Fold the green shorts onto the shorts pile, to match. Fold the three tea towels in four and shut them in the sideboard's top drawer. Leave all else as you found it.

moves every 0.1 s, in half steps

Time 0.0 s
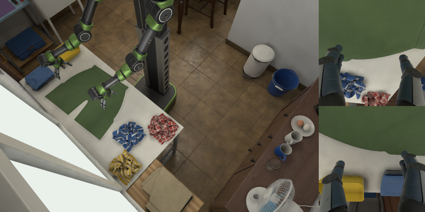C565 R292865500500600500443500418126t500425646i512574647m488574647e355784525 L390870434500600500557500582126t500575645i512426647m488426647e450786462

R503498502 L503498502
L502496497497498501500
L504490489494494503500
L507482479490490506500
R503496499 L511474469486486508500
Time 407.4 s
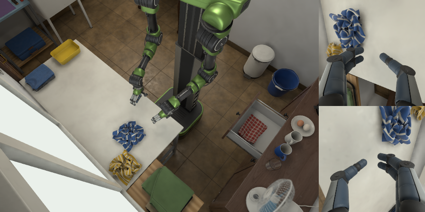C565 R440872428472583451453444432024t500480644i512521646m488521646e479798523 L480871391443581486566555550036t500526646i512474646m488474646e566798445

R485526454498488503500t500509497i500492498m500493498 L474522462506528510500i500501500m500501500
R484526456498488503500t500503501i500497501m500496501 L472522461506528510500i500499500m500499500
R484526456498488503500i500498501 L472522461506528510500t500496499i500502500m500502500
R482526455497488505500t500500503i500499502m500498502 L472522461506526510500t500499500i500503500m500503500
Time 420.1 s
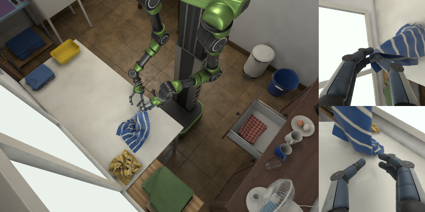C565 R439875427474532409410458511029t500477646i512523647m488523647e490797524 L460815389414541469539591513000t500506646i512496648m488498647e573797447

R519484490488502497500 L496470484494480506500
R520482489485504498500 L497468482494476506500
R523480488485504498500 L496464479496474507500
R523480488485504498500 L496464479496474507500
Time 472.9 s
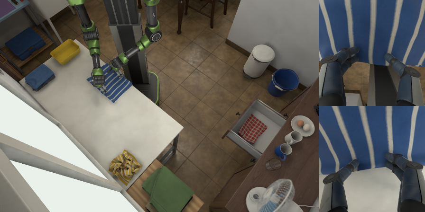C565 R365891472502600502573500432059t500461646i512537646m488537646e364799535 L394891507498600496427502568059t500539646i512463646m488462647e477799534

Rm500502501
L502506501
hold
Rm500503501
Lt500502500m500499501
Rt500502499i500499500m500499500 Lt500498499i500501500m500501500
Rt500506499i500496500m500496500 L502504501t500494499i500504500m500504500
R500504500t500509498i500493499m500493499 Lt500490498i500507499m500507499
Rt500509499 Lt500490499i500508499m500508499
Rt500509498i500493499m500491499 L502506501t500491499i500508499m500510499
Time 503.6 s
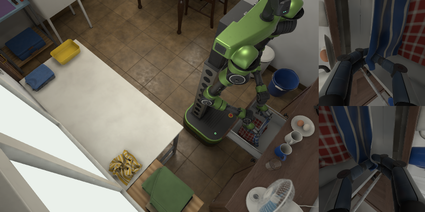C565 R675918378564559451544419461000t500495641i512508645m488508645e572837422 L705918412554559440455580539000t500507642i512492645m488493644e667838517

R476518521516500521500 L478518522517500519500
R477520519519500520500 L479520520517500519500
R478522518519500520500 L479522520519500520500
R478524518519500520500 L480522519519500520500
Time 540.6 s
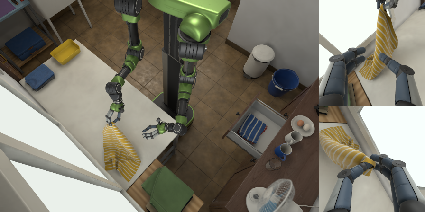C565 R410822370461548421435425486000t500496641i512505644m488506644e448799492 L463841358404512473484556582030t500524645i512477647m488477647e533797440

R470430552505508540500 L483528541515490522500
R471430555505508540500 L485530542514490520500
R473432556506510538500 L487536543515490518500
R472432557506512538500 L490538545516490516500
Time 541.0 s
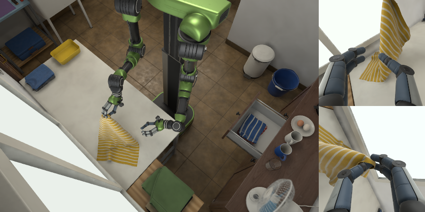C565 R404810379448540425454413486000t500496641i512505644m488506644e450799497 L460845365405503468473546585030t500524645i512477647m488477647e535797443

R471432559507512536500 L492542546515490513500
R472430560507514536500 L494544547515490511500
R474434557506514534500 L495544548515492506500
R476440553505514531500 L497540545513494505500
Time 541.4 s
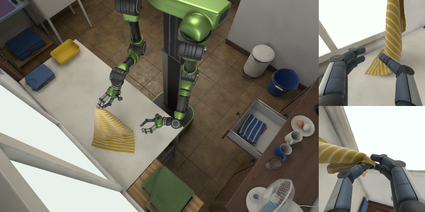C565 R399799389435531430471405485000t500496641i512505644m488506644e451799502 L459853372407499463465536587030t500524645i512477647m488477647e537796444

R481452545505510524500 L499534538510496503500
R487464534503508518500 L499526530508496502500
R493478521503506511500t500516491 L499516518
hold
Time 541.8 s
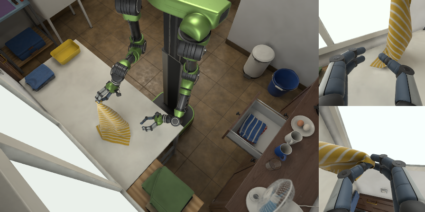C565 R396792395429524434482403484000t500496641i512505644m488506644e451799504 L458858378408500461462531587030t500524645i512477647m488477647e539796445

hold
L502500501
hold
hold
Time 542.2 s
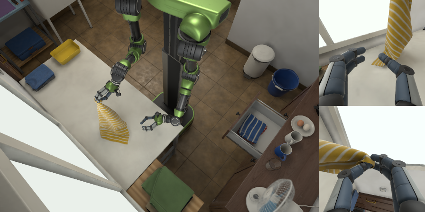C565 R396792395428524435483403484000t500496641i512505644m488506644e451799504 L458858378408500460462530588030t500524645i512477647m488477647e539796445

hold
hold
hold
B500499500
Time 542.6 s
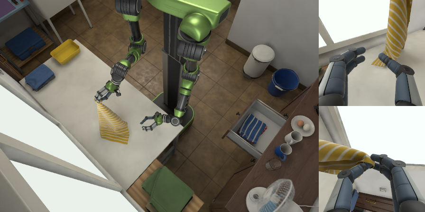C565 R396792395428524435482403484000t500496641i512505644m488506644e451799504 L458858378408500461462530588030t500524645i512477647m488477647e539796445

B498493500
B494484500
B491473500
B488464500
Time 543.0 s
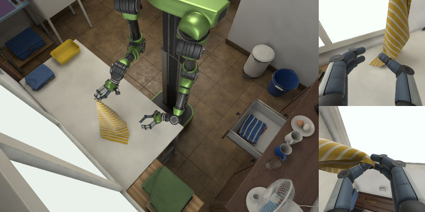C565 R394792399428524435483403483000t500496641i512505644m488506644e448799510 L456858382408500461462530588030t500524645i512477647m488477647e536796451

B485456500
B482450499
B481444499
B480440500
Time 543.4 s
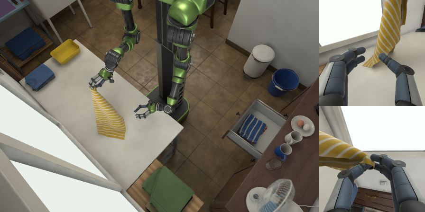C565 R382792421428524435482403484000t500496641i512505644m488506644e438799530 L445858404408500461463530588030t500524645i512477647m488477647e525796471

B479437500
B478436499
B478436499
B478437500
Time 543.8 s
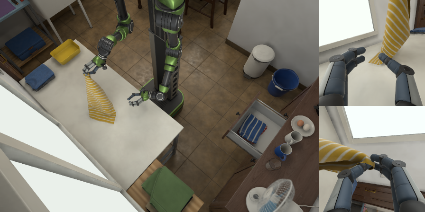C565 R368792447428524435482403484000t500496641i512505644m488506644e424799556 L431858429408500461463530588030t500524645i512477647m488477647e511796496

B479440500
B481445500
B483451499
B486458499
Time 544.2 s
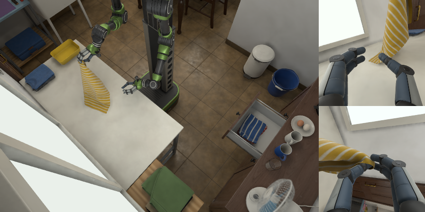C565 R356792471428524435482403484000t500496641i512505644m488506644e413799579 L419858453408500461463531588030t500524645i512477647m488477647e500796519

B488466500
B491475500
B495484500
B497493500
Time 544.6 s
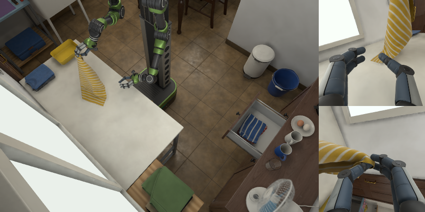C565 R350792482428524435482403484000t500496641i512505644m488506644e407799589 L413858464408500461463531588030t500524645i512477647m488477647e494796530

B492498500
B479497500
B464494500
B451491500
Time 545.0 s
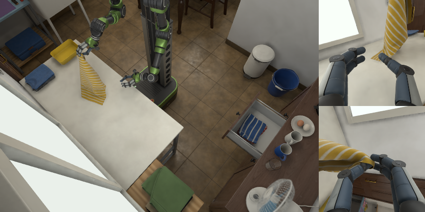C565 R354793485428525435482403483000t500496641i512505644m488506644e411799597 L417859468408501461463530588030t500524645i512477647m488477647e498796538

B444490500
B442489501
B445490501
B453491500
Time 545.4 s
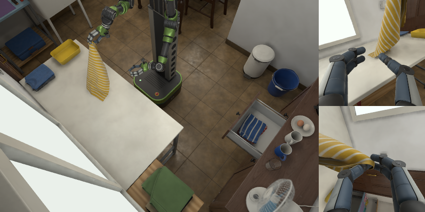C565 R370791511428523435483403485000t500496641i512505644m488506644e425799618 L432857493408499461462531587030t500524645i512477647m488477647e512796558

B466494500
B481496500
hold
hold
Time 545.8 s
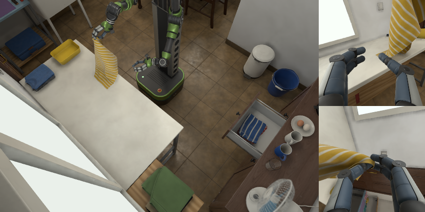C565 R375791518428523435483403484000t500496641i512505644m488506644e430799626 L437858500408500461463531588030t500524645i512477647m488477647e517796566

hold
hold
hold
hold
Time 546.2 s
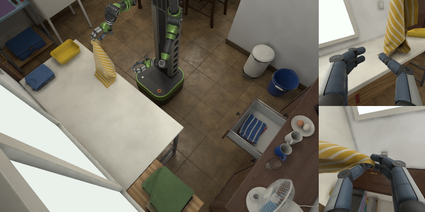C565 R374792516428524435482403484000t500496641i512505644m488506644e430799626 L436858499408500461463530588030t500524645i512477647m488477647e517796566

B500500500
hold
hold
hold
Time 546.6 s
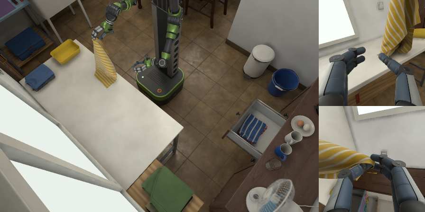C565 R374792517428524435482403484000t500496641i512505644m488506644e430799626 L437858499408500461463530588030t500524645i512477647m488477647e517796566

hold
hold
hold
hold
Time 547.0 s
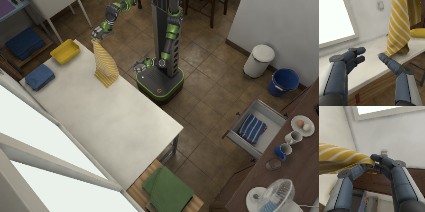C565 R374792517428524435482403484000t500496641i512505644m488506644e430799626 L437858499408500461463530588030t500524645i512477647m488477647e517796566

hold
hold
hold
hold
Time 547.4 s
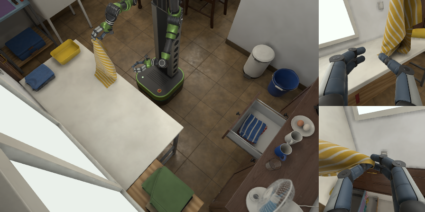C565 R374792517428524435482403484000t500496641i512505644m488506644e430799626 L437858499408500461463530588030t500524645i512477647m488477647e517796566

hold
hold
hold
hold
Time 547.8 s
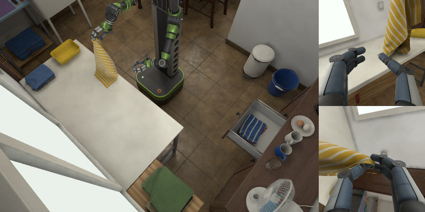C565 R374792517428524435482403484000t500496641i512505644m488506644e430799626 L437858499408500461463530588030t500524645i512477647m488477647e517796566

hold
hold
hold
hold
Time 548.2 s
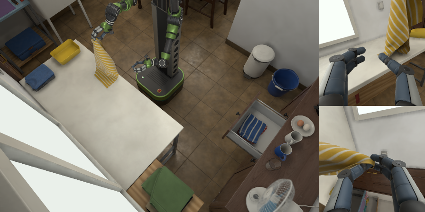C565 R374792517428524435482403484000t500496641i512505644m488506644e430799626 L437858499408500461463530588030t500524645i512477647m488477647e517796566

hold
hold
hold
hold
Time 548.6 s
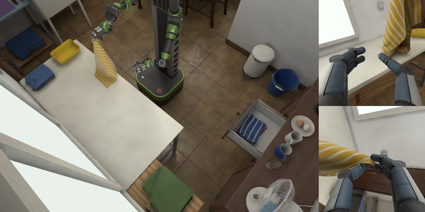C565 R374792517428524435482403484000t500496641i512505644m488506644e430799626 L437858499408500461463530588030t500524645i512477647m488477647e517796566

hold
hold
hold
hold
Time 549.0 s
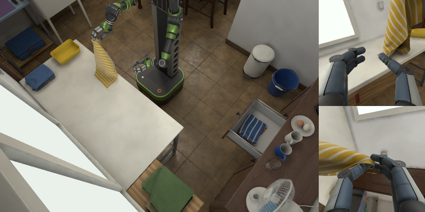C565 R374792517428524435482403484000t500496641i512505644m488506644e430799626 L437858499408500461463530588030t500524645i512477647m488477647e517796566

hold
hold
hold
hold
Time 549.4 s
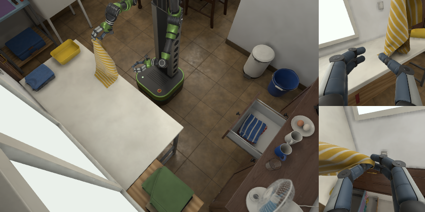C565 R374792517428524435482403484000t500496641i512505644m488506644e430799626 L437858499408500461463530588030t500524645i512477647m488477647e517796566

hold
hold
hold
hold
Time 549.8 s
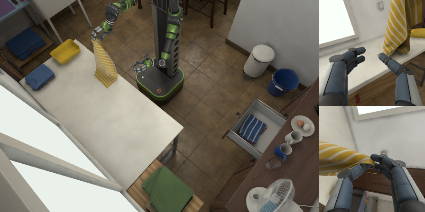C565 R374792517428524435482403484000t500496641i512505644m488506644e430799626 L437858499408500461463530588030t500524645i512477647m488477647e517796566

hold
hold
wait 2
L494496510502500501500
L485490522506500501500
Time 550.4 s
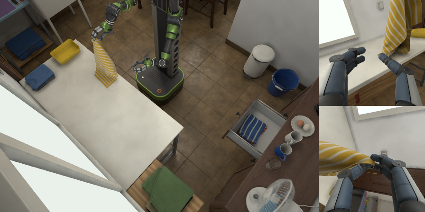C565 R374792517428524435482403484000t500496641i512505644m488506644e430799626 L436858499408500461463530588030t500524645i512477647m488477647e517796566

L473484540509498501500
L461480552513498501500
L452476563515498502500
L445474568519496504500
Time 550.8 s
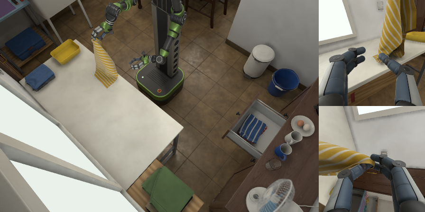C565 R374792517428524435482403484000t500496641i512505644m488506644e430799626 L430855507408502460461524589030t500524645i512477647m488477647e525794568

L441474570520496502500
L439474571520498502500
L435476569520498502500
L432476567520498502500
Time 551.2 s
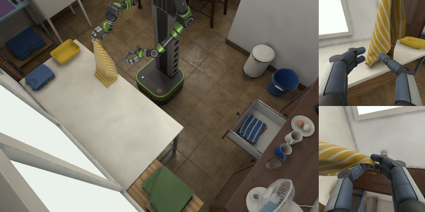C565 R374792517428524435482403484000t500496641i512505644m488506644e430799626 L420851518409505458459513590030t500524645i512477647m488477647e537793560

L429478563520498502500
L427480562520498502500
L426482561520498502500
L424482560520498502500
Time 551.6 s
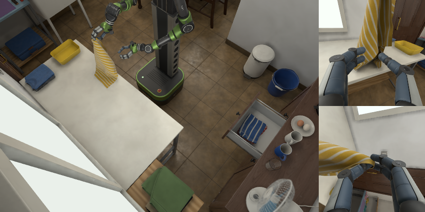C565 R374792517428524435482403484000t500496641i512505644m488506644e430799626 L408847527410509457457503590030t500524645i512477647m488477647e536795548

L423482557520498502500
L423482557520498502500
L425486554518498501500
L433488549516498500500
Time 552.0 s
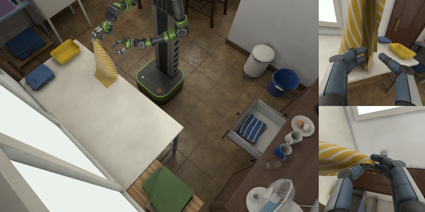C565 R374792517428524435482403484000t500496641i512505644m488506644e430799626 L394845536411513457456492589030t500524645i512477647m488477647e527797543

L445490540513498501500
L460492530509500501500
L476494518506500501500
hold
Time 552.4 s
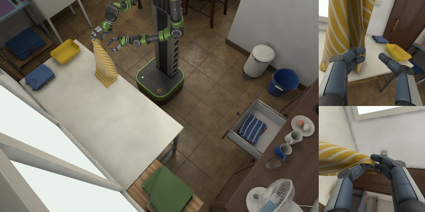C565 R374792517428524435482403484000t500496641i512505644m488506644e430799626 L386844542411515457455486588030t500524645i512477647m488477647e520798542

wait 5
L503498502
hold
hold
hold
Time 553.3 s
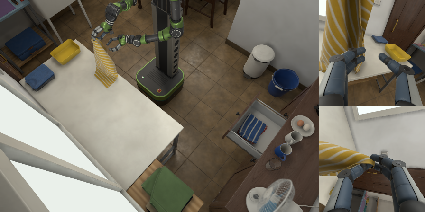C565 R374792517428524435482403484000t500496641i512505644m488506644e430799626 L386843542411515457455485588030t500524645i512477647m488477647e520798542

L501502487
L499504474499500497500
L496506467
L492506470t500499500i500501500m500501500
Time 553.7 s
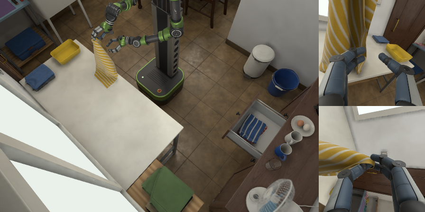C565 R374792517428524435482403484000t500496641i512505644m488506644e430799626 L386844539411516457455486588030t500524645i512477647m488477647e520798542

L489506471500500500500
L487506470t500500501
L489506471t500497499i500503499m500503499
L489506471t500497500i500503500m500503500
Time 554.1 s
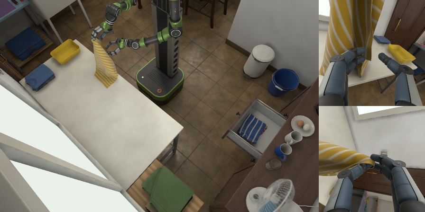C565 R374792517428524435482403484000t500496641i512505644m488506644e430799626 L384845534411516457455486588028t500523646i512478646m488478647e518799543

L492504474t500495498i500503499m500503499
L493504480t500490497i500507498m500507498
L497504485t500499500i500501500m500501500
L497500489t500494498i500505499m500506499
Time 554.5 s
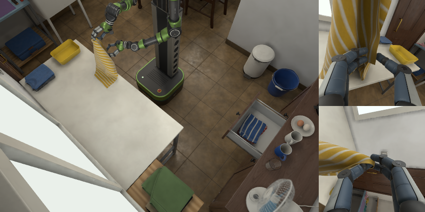C565 R374792517428524435482403484000t500496641i512505644m488506644e430799626 L382846530411516457455486588015t500516643i512484645m488483645e515799544

Lt500502502i500499501m500500501
Lt500497499i500503499m500503499
Lt500504502i500498501m500498501
Lt500497499i500503499m500503499
Lt500500501i500500501m500501501
Lt500496499i500502500m500503500
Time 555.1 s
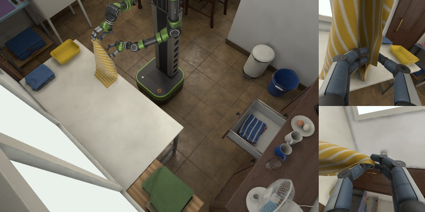C565 R374792517428524435482403484000t500496641i512505644m488506644e430799626 L382846529411516457455486588013t500515644i512485646m488486646e515799544

Lt500490496i500508498m500508498
Lt500482491i500515494m500514494
Lt500481490i500516493m500516493
Lt500486493i500512495m500512495
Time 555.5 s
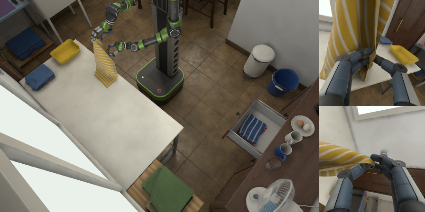C565 R374792517428524435482403484000t500496641i512505644m488506644e430799626 L382846529411516457455486588000t500504639i512494643m488494643e515799544

Li500511495m500512495
Lt500487494
Li500512495m500512495
hold
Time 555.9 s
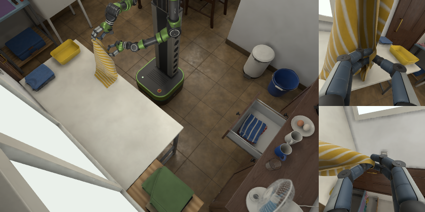C565 R374792517428524435482403484000t500496641i512505644m488506644e430799626 L382846529411516457455486588000t500503640i512494643m488494644e515799544

Lt500487493m500513494
Lt500486493i500513495
Li500513494m500513494
hold
